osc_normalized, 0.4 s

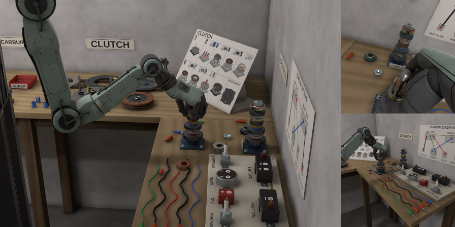R 589 75 1012, 16 30 -94, 90 -43 1, 25, tips 20 26 148, 20 86 149, 8 54 76, -14 51 67. Base. Camera 312 -1552 1786, 11 90 -42, 99 -12 -1

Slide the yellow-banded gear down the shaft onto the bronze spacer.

[0.000, 0.004, -0.042, 0.014, 0.003, 0.003, 0.54, -0.010, -0.175, 0.044, -0.023, 0.167, 0.043, 0.000, 0.000, 0.000, 0.000, 0.000, 0.000, 0.000, 0.000, 0.000]
